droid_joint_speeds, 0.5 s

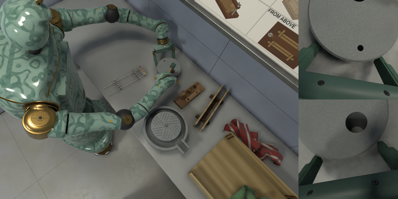R joints 77 3 -70 51 -124 68 -48, 649 54 27, 20 50 -84, 93 -37 0, 110. L joints 85 28 -85 48 -88 75 -92, 663 183 27, 9 -54 -84, -98 -17 1, 110. Torso joints 239. Base. Camera 445 -471 982, 7 39 -92, 99 -15 2

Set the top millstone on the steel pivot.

[0.01, -0.04, 0.00, -0.05, 0.00, -0.01, -0.01, 0.00, 0.00, -0.01, 0.00, 0.03, -0.01, -0.02, 0.04, 0.00, 0.000, 0.000, 0.000, 0.000]
